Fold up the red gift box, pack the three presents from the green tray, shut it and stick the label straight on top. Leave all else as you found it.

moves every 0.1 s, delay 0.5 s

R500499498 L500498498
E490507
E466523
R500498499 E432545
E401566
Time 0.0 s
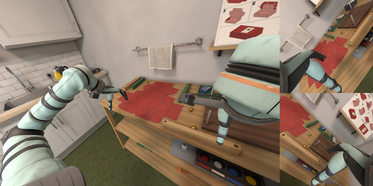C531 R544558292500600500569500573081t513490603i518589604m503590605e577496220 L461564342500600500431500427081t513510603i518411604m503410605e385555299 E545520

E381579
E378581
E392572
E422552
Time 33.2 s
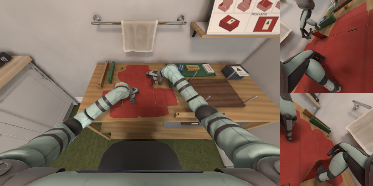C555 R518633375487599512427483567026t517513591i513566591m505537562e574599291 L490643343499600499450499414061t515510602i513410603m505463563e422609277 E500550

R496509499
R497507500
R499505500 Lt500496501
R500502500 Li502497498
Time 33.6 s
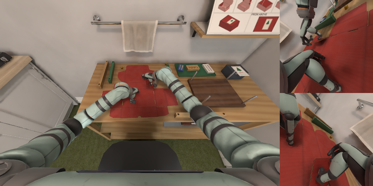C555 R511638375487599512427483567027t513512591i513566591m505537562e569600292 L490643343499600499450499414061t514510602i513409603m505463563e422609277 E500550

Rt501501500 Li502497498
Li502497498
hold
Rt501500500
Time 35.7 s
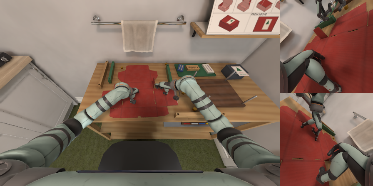C555 R537631342487599511422483561027t513512590i513566591m505537562e598608264 L490643343499600499450499414061t513510602i513409603m505463563e422609277 E500550

R499519500497500497500 Li503498499
R497512501498500497500 Li503498499
R496507500 Li503498499
R496504500 Li503498499
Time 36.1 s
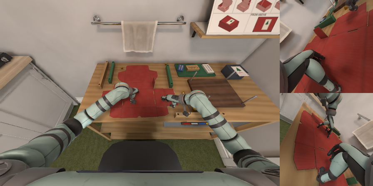C555 R545639326489599509421486559027t513512590i513566591m505537562e605610250 L490643343499600499450499414061t513510602i513409603m505463563e422609278 E500550

R495502500499500500500 Li503498499
R494502500 Li503498499
R493501501500500501500 Li503498499
R492500500501500502500 Li503498499
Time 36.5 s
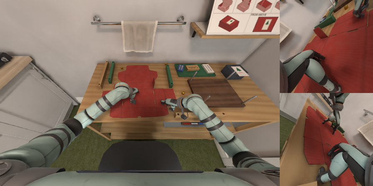C555 R545646325493600506420491560027t513512590i513566591m505537562e604611247 L490643343499600499450499414061t513510602i513409603m505463563e422609277 E500550

R494498500503500505500t502499500 Lt500496501i503498499
R496496500505500507500 Li503498499
R496494500504500505500t504501500e497504491 Li503498499
R496492500t504502500e497503497
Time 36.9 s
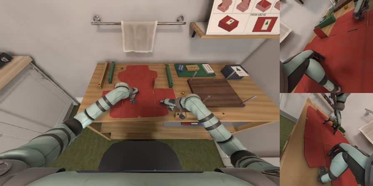C555 R543646325493600505420492560026t512513590i513566591m505537562e602612249 L490643343499600499450499414061t513510602i513409603m505463563e422609278 E500550

R495488500 Lt501496500
R494485500t505503499
R492483500t505504498
R490482500t505505498 Lt502496501i504498499
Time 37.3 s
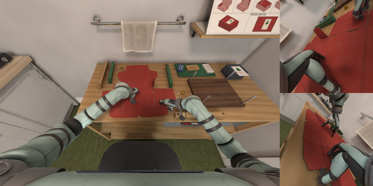C555 R541645324487599510421483559029t511510591i513566591m505537562e601612245 L490643343499600499450499414061t512510602i513409603m505463563e421609277 E500550

R487482500 Li504498499
R483483500t504505498 Lt503496501i504498499
R480485500
R478488500 Lt504496501
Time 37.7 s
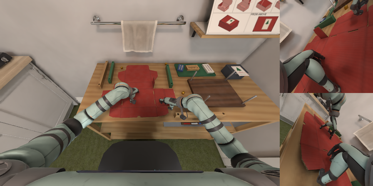C555 R540640324487599510421483559029t512510592i513566591m505537562e602612246 L490643343499600499450499414061t512510602i513409603m505463563e422609277 E500550

R476494500 Li503498499
R476499501t503501500e483509506 Lt504496501
R477507502t503499501e480511503
R479514504t501497501 Lt504497501
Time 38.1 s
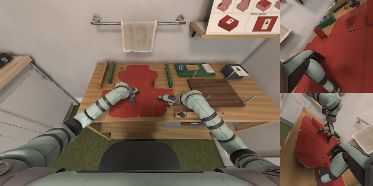C555 R536632324487599511421483558027t513512590i513566591m505537562e602611250 L490643343499600499450499414061t511509602i513409603m505463563e421609278 E500550

R480518504t498494503 Li502499499
R479512502t496494502 Lt505498500i502500499
R480507499t496496501
R482509498t496497501 Li501499499
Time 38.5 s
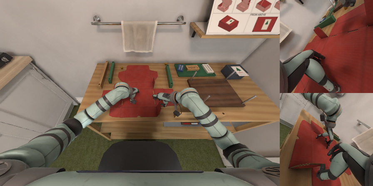C555 R527628324486599510421483559021t517518588i513566591m505537562e598612256 L490643343499600499450498414060t512509602i514409603m505463563e422609278 E500550

R485511499 Li501499499
R488511500 Li501499499
R491511499t499500500 Lt504497501
R493511499 Li500499499
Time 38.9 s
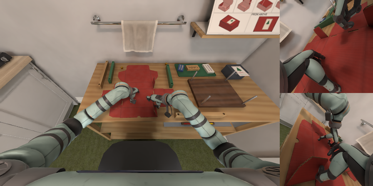C555 R517634324486599510421483559027t515512590i513566591m505537562e589616256 L490643343499600499449499414061t513510602i514409603m505463563e422609277 E500550

R495509500 Li500500499
R497506500t501501500 Lt504496501i500499499
R499503500 Li500499499
R500501500t501501500
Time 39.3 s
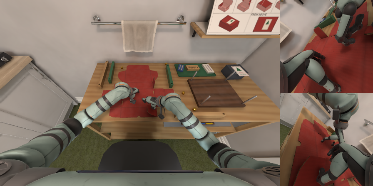C555 R512639324487599510421483559028t512511591i513566591m505537562e586618256 L490643343499600499449499414061t513509602i514409603m505463563e422609277 E500550

Rt501501500
hold
hold
hold
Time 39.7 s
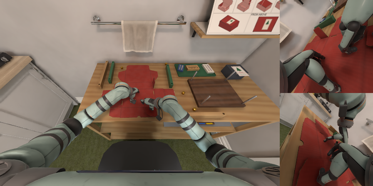C555 R510643324486599510421483559028t512511591i513566591m505537562e584619255 L490643343499600499449499414061t513509602i513409603m505463563e422609277 E500550

R506479500500502500500e502499502 Li501500499
R513459501500504500500t501500500e507496507 Lt505497500i501500499
R519456502500504500500e513492512 Lt504497500i501500499
R524462505500503500500e517489512
R532475510500503500500e521488507 Li500500499
R539488515500503500500e524488501 Lt504497501
R543500519499503500500e523489497
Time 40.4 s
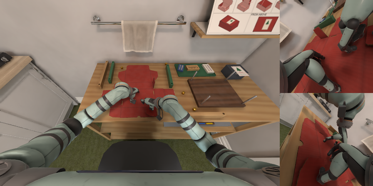C555 R511639324487599511422483560027t513512591i513566591m505537562e584619255 L490643343499600499449498414060t513509602i513409603m505463563e422609278 E500550

R544507521499503500500e519490495 Lt504496501
R543513522e516492496
R540517522500501499500e512493498 Li501499499
R539519522499500498500e509494501 Li501499499
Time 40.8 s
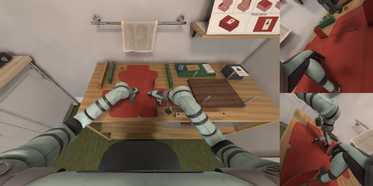C555 R522624326487598512425483564027t513512591i513566591m505537562e591615259 L490643343499600499449499414061t513509602i513409603m505463563e422609277 E500550

R540519523e506494504
R540520523
R537520521499501498500
R522521513498501497500
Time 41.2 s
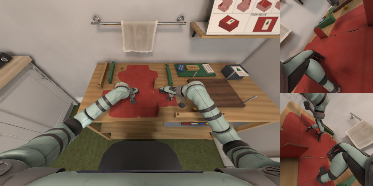C555 R541626336487599511427483567027t513512591i513566591m505537562e600610258 L490643343499600499449499414061t512510602i513409603m505463563e422609277 E500550

R505520504498500496500
R498516500498500497500
R497511500498500498500
R496507500
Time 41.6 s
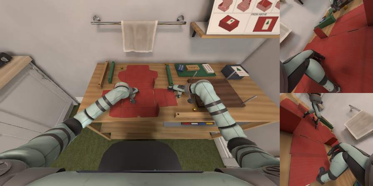C555 R558635346488599510427485567027t513512591i513566591m505537562e603607259 L490643343499600499449499414061t512509602i513409603m505463563e422609277 E500550

R495503500500500499500
R494502499
R493502500 Li501500499
R493501500501500501500 Li501500499
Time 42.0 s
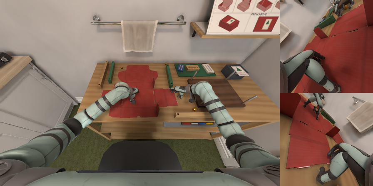C555 R564644349492599507427490567027t513512591i513566591m505537562e602607262 L490643343499600499449499414061t512509602i513409603m505463563e422609277 E500550

R494500500501500502500 Li501500499
R496497499502500503500 Li501500499
R497495499503501504500 Li501500499
R497492500503501503500t504501500
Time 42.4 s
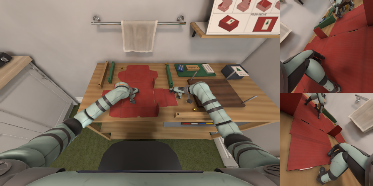C555 R562646349494600506427492567027t512512590i513566591m505537562e600608263 L490643343499600499449499414060t512509602i513409603m505463563e422609278 E500550

R498491499502500502500
R502495499500500500500
R506501500498500498500t505502499 Li502499499
R505506501497500497500 Lt505496501i502499499
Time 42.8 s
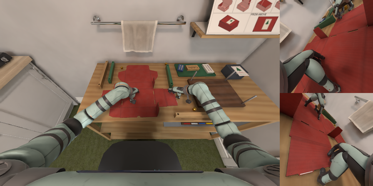C555 R561646349492599507427489567027t511512591i513566591m505537562e600608262 L490643343499600499449498414061t512509602i513409603m505463563e422609277 E500550

R501508500497500497500t499500500
R496505500498501498500 Lt504496501
R493501500
R492500500501500502500 Li501499499
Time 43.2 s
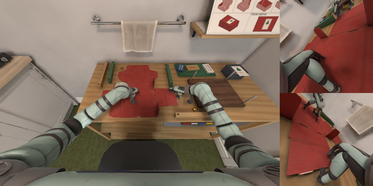C555 R561643349490599510427486567027t513512591i513566591m505537562e601608261 L490643343499600499449499414060t512509602i513409603m505463563e422609277 E500550

R494498500503500503500t500499500e494506495
R495497499504500504500t501500500
R496495499504500505500 Li501499499
R497493500503500504500t503501500 Li501499499
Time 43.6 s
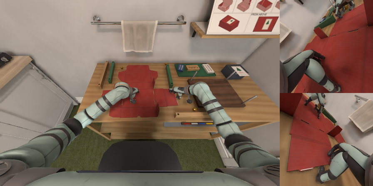C555 R562646349494600506427491568026t514513590i513566591m505537562e601608262 L490643343499600499449499414060t513509602i513409603m505463563e422609277 E500550

R496491500t504502499 Lt504496501i501499499
R495487500t505502499 Lt504497501i501499499
R494481500t505503499 Li501499499
R492476500t505503499 Li501499499
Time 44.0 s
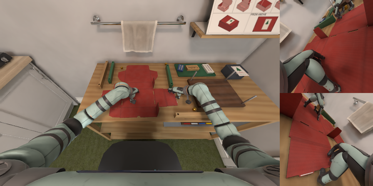C555 R560646349490599509427487567028t511511591i513566591m505537562e599609261 L490643343499600499449498414060t512509602i513409603m505463563e421609277 E500550

R489472499t505503499 Lt505497500
R486470499
R483469500t505502499
R479470500e499495512 Li502499499
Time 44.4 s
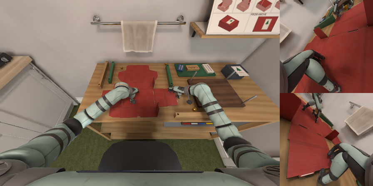C555 R559641349487598512428483567028t511511591i513566591m505537562e600608260 L490643343499600499449499414061t512510602i513409603m505463563e421609277 E500550

R477472499e496496513 Li502499499
R474474499500500500500e495496514 Li501499499
R473477499t502500500e493496515 Lt504497501i501499499
R473482499t501499501 Lt504496501i501499499
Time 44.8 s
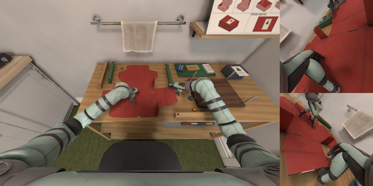C555 R556631349487598512428483567026t513513590i513566591m505537562e602606263 L490643343499600499449499414061t512510602i513410603m505463563e421609277 E500550

R475486499t500499501 Li501499499
R485492499t499499501 Li501499499
Rt499499500 Li501499499
R499499500t499499500 Li501499499
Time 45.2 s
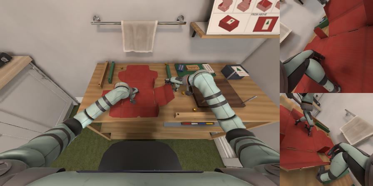C555 R547619348488599512428483567025t516514590i513566591m505537562e602603268 L490643343499600499449499414061t513509602i513409603m505463563e422609277 E500550

Rt499499500 Li501499499
Rt499500500 Li501499499
Rt499500500 Li501499499
Rt499500500 Li501499499
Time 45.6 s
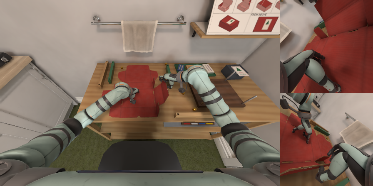C555 R538613348488599512428483567026t515513591i513566591m505537562e599602273 L490643343499600499449499414060t513509602i513409603m505463563e422609277 E500550

R499500500 Li501499499
Li500499499
Lt504497501
Rt500501500
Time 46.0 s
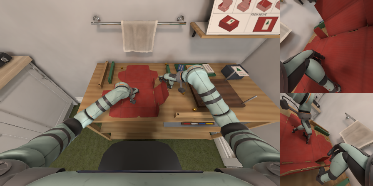C555 R538613348487598512428483567027t514512591i513566591m505537562e599602273 L490643343499600499449499414060t513509602i513409603m505463563e422609277 E500550

Li501499499
Li501499499
Lt504497500
Li501498498
Rt501501500
Li501499499
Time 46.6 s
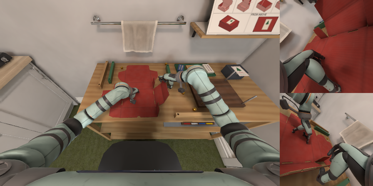C555 R537614348487598512428483567027t513512591i513566591m505537562e598603273 L490643343499600499449499414060t513509602i513409603m505463563e422609277 E500550

Li501499499
Li501499499
Lt504497501i501499499
Li501499499
Li501499499
Lt504496501i501499499
Li501499499
Rt501500499 Li501499499
Li501499499
Li501499499
Li501499499
Lt504497501i501499499
Li501499499
Li501499499
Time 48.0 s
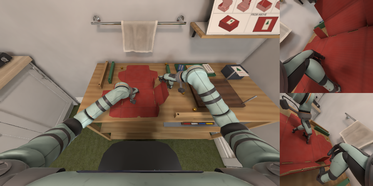C555 R537614348487598512428483567026t513512590i513566591m505537562e598603273 L490643343499600499449498414060t513509602i513409603m505463563e422609277 E500550

Lt504497500i501499499
Rt501500501i500501501 Li501499499
Rt501498503i500503505m500500504 Li501499499
Rt501493510i501511512m499505521 Li501499499
Rt498485513i502518512m498526538 Li501499499
Rt499480510i503516508m498548537 Lt504497501i501499499
Rt499484504i504509503m498547523 Li501499499
Rt502491500i503504501m501532507 Li501499499
Rt501496499i502503500m501514500 Lt504496501i501499499
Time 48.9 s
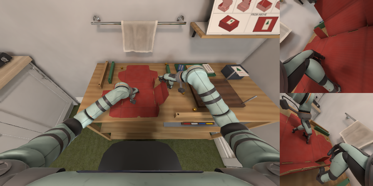C555 R537614348487598512428483567027t514512591i513567592m505537563e599603273 L490643343499600499449499414060t513509602i513409603m505463563e422609277 E500550

Li501499499
Li501499499
R502494500 L498505499t502494503i500504501
R510479501t501500500 L493503498501497499500t501489499i500510501
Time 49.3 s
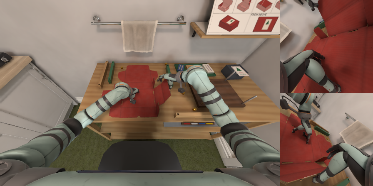C555 R537614348487598512428483567076t512492604i516586605m502575605e598603273 L490643343499600499449499414061t513509602i513409603m505463563e422609277 E500550

R509473500499502499500 L489498498501495499500t500482491i499513498
R485489496496507497500t501501500 L490488498501496499500t499483488
R461507494494512495500e476504518 L492477500501499499500t499488489i500512491
R451515494493514494500t500501500e465509520 L487472506502503499500t500497494i501512489
